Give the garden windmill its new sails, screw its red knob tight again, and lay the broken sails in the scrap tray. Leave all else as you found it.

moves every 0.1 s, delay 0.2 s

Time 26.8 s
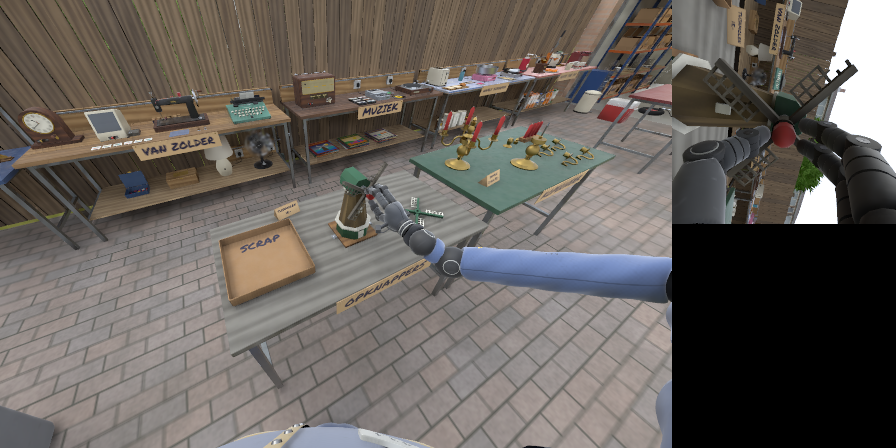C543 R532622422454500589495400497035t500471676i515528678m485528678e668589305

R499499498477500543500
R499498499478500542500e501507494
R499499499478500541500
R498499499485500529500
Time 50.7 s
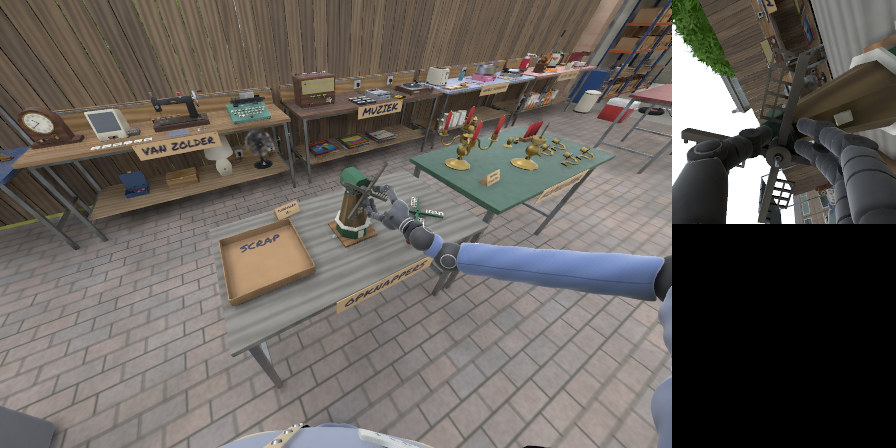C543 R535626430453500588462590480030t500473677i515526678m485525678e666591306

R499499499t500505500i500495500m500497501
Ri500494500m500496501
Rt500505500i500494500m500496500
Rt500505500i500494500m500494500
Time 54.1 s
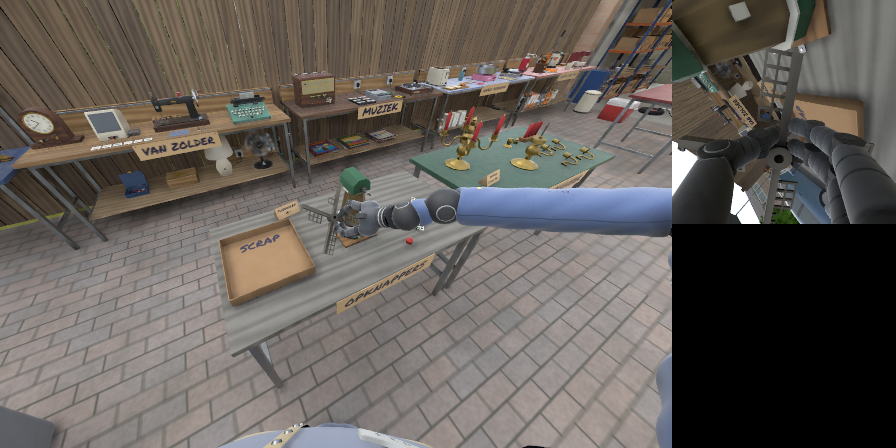C543 R499631399435555553491564423008t500484676i515514678m485515677e658560325

R453512498489499489500e440505544
R454514498490500489500
R456514499490501488500
R456514501491502488500
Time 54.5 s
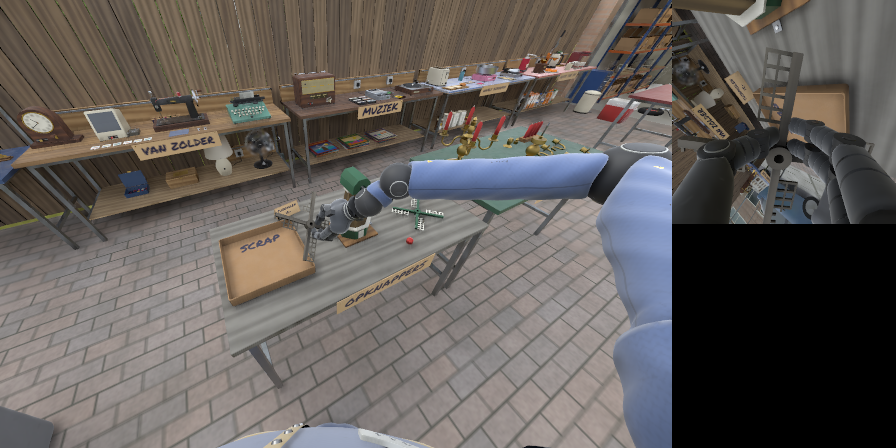C543 R479637398443572539503549413008t500484676i515514678m485515677e633556346

R457516502491503488500
R458516502491504488500
R459517503491504488500e424489521
R459518503491505488500
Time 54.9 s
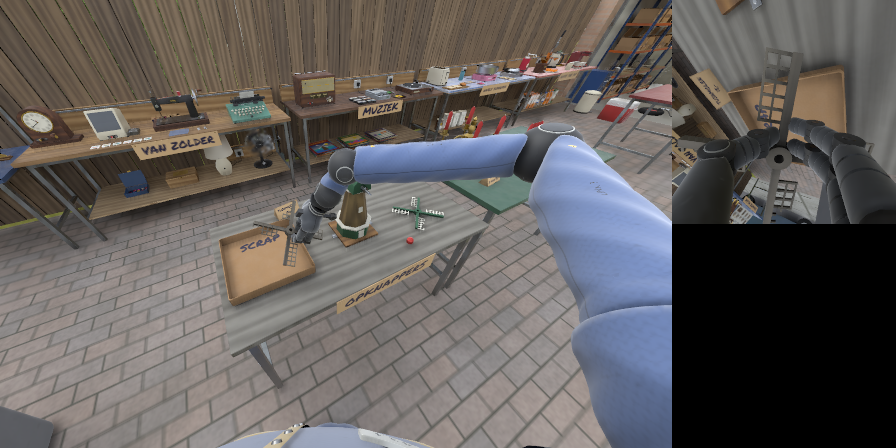C543 R461645398458586529508535407008t500484676i515514678m485515677e603552362

R461518504491505488500
R463519504491506488500
R466520505491506488500
R469520504492506488500e424495498
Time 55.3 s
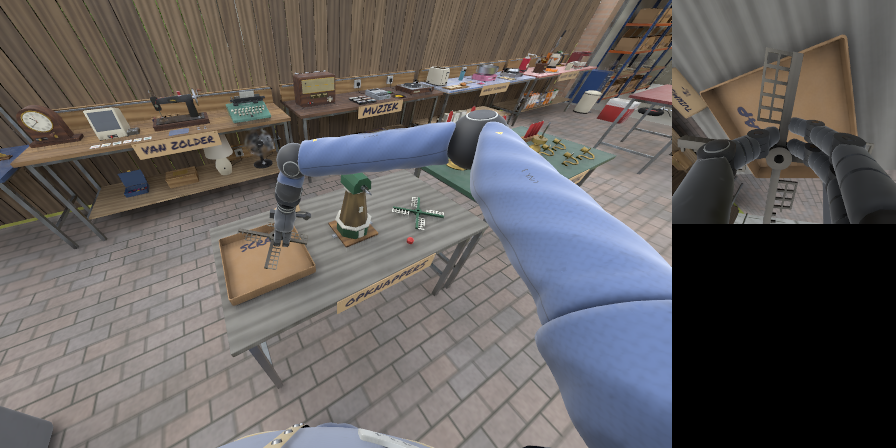C543 R445653400475595517506519402008t500484676i515514678m485515677e569549369

R476517503493506490500e432488494
R484512502495505492500e451498494
R491510501496504494500e466506495
R496507501497503496500e474499495
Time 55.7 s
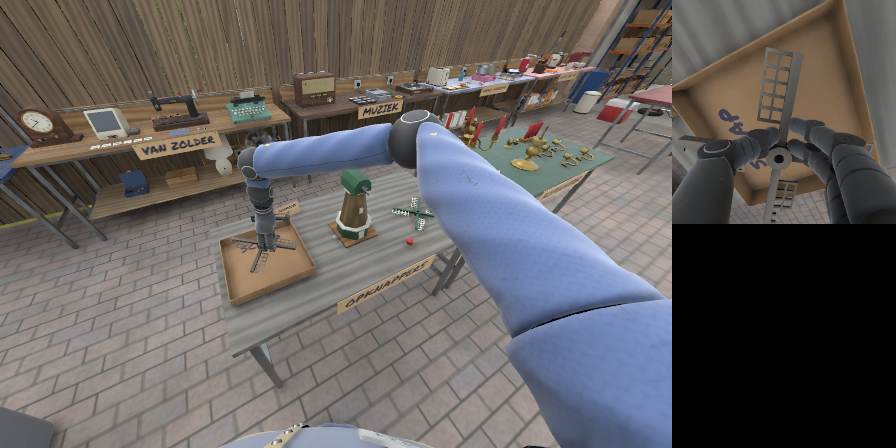C543 R432664402493600505499505400008t500484676i515514678m485515677e538548369

R498505500498502498500
hold
hold
hold
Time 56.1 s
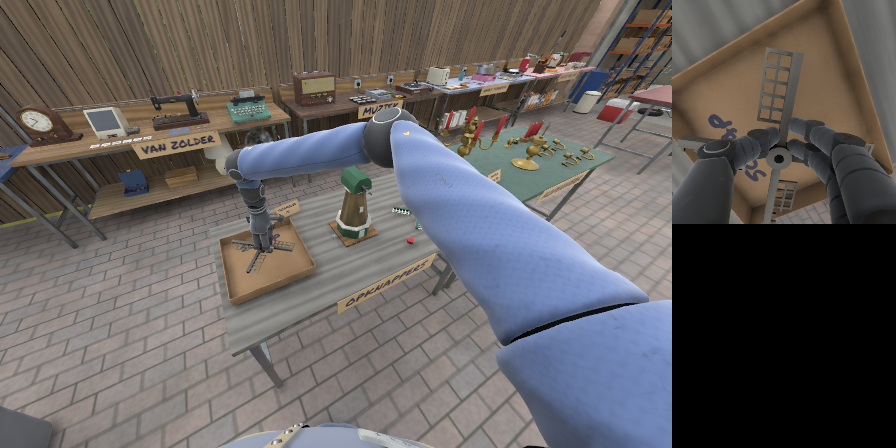C543 R430667402499600500494500400008t500484676i515514678m485515677e527547367

hold
hold
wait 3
R500509499499500499500
R500519499497500499500
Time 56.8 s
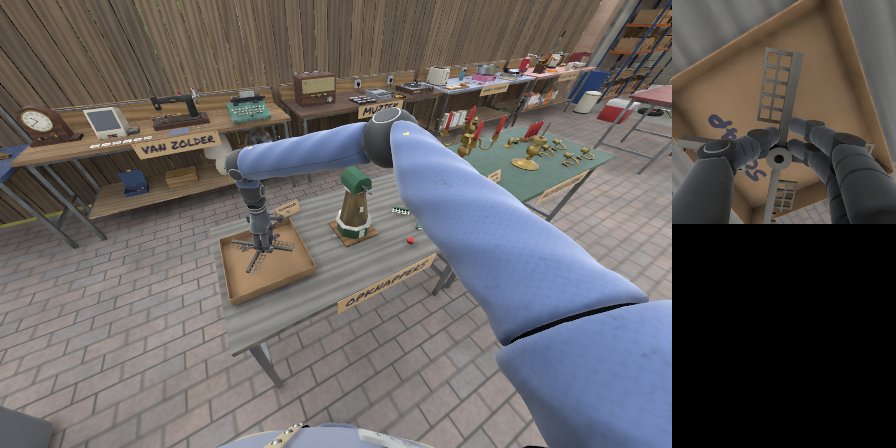C543 R430667402499600500494500400008t500484676i515514678m485515677e527547367

R500524499497500499500
R501523500498500499500
R500520499
R499515499
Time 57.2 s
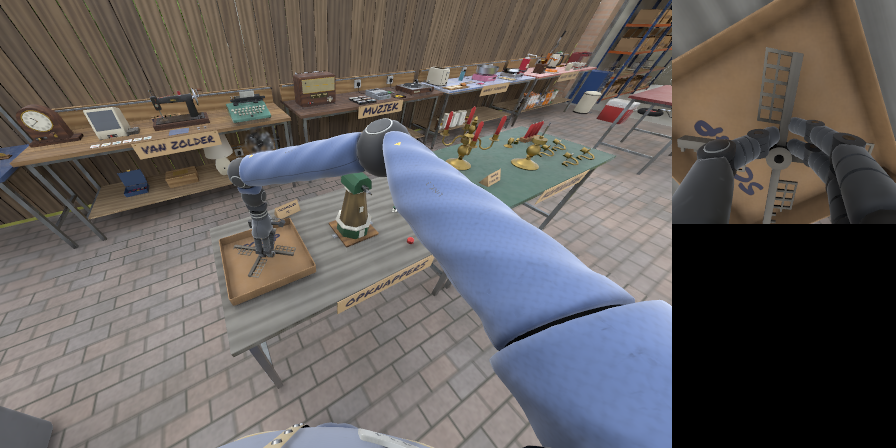C543 R430677402501600496494496400008t500484676i515514678m485515677e523554366

R500511499
R501509499
R500506499
R500504499
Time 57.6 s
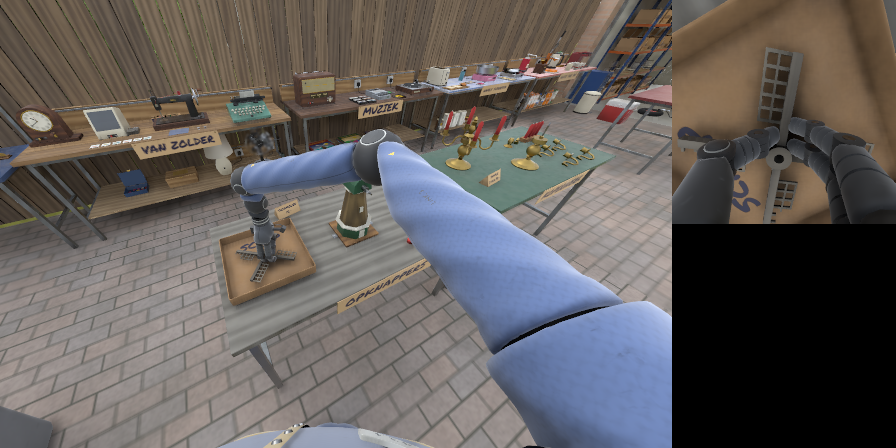C543 R430683403501600495494496400008t500484676i515514678m485515677e522558366

hold
hold
Rt500518492i500484493m500485494
Rt500506498i500494498m500495498
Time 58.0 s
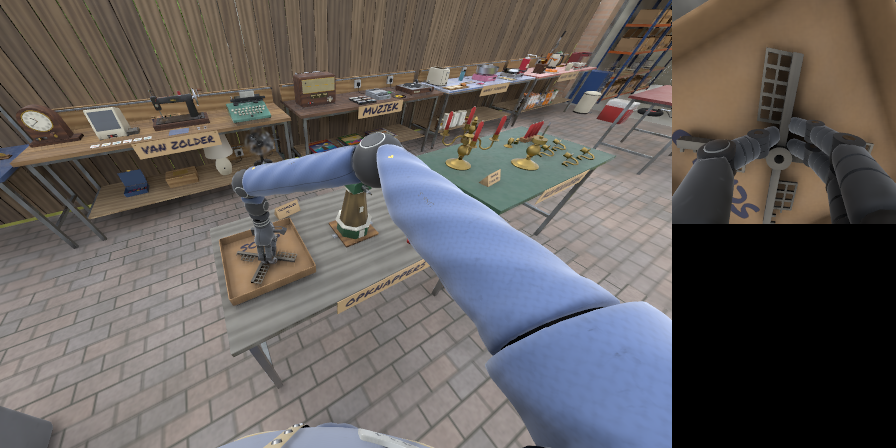C543 R430684403501600496494496400008t500484676i515514678m485515677e522559366

Rt500499500i500501500m500501500
Rt500498500i500502500m500502500
Rt500497500i500503500m500503500
Rt500497500
hold
Rt500497500
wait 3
R500493499t500494501i500506500m500504500
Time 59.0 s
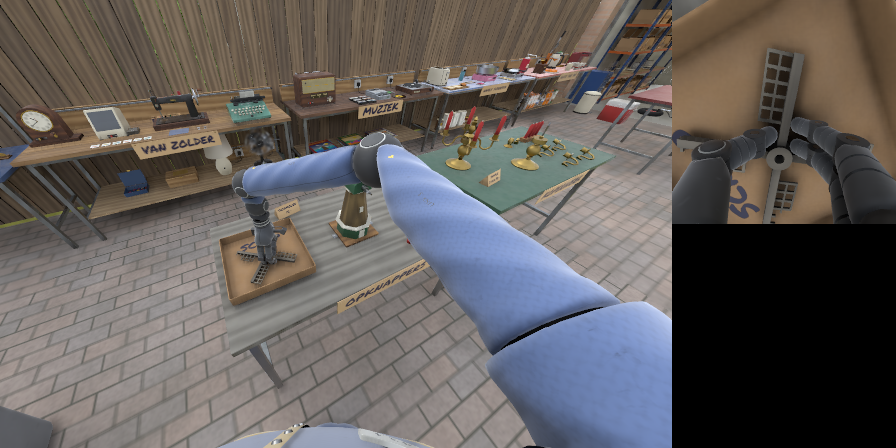C543 R430684403501600496494496400017t500479675i515518678m485519678e522559366

R500485499t500488501i500510500m500508500
R500477500t500492501
R501473499t500497500m500505500
R504471498500503496500e493476499
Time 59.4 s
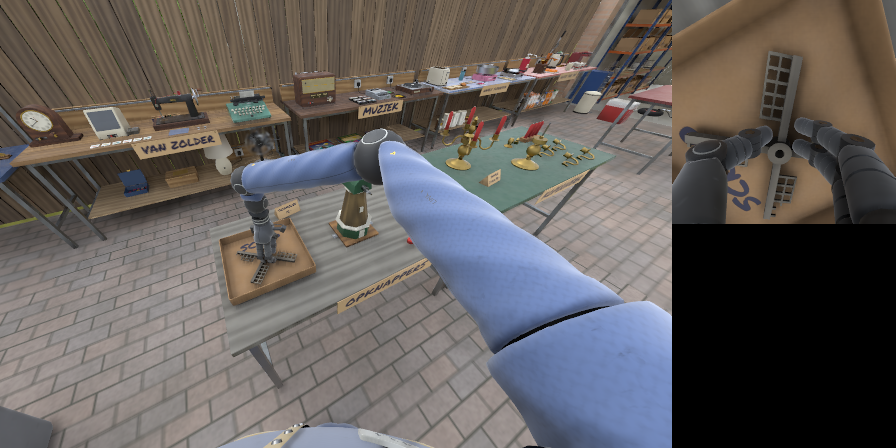C543 R430680402501600496494496400031t500471676i515525678m485524678e523557366

R510471497501507492500t500501500e483467495
R521476495502510489500e483467494
R533482493502512487500e488467494
R542486492502513487500e491464493
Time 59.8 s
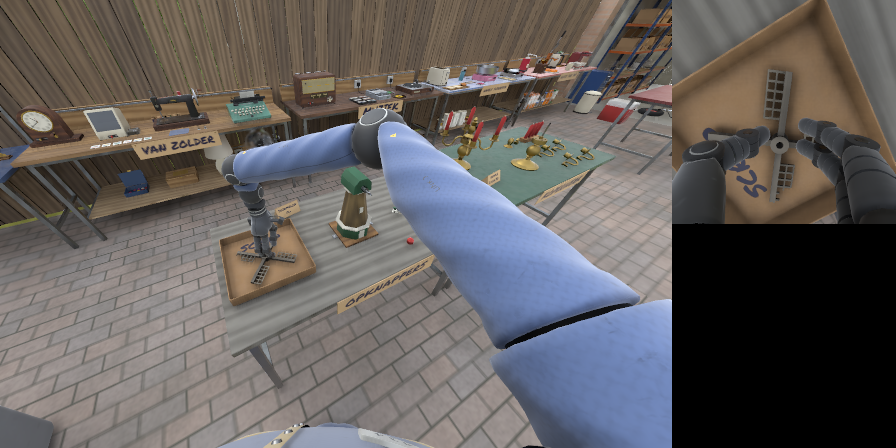C543 R434669402508600497487498401035t500470676i515528678m485528678e521547366

R547486492503513488500e500470496
R550488491504512489500e508475498
R551490491504512490500e510475498
R552491492504512491500e516481500
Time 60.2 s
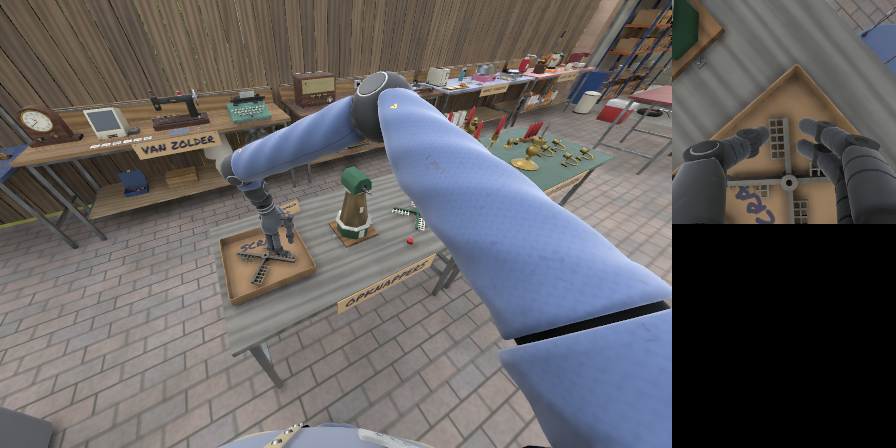C543 R453663398525597498468506405034t500471676i515528678m485528678e520531364

R552492493504511492500e523487502
R552493494504511494500e521479499
R552493495505511495500e522478498
R551493495505511496500e531487501
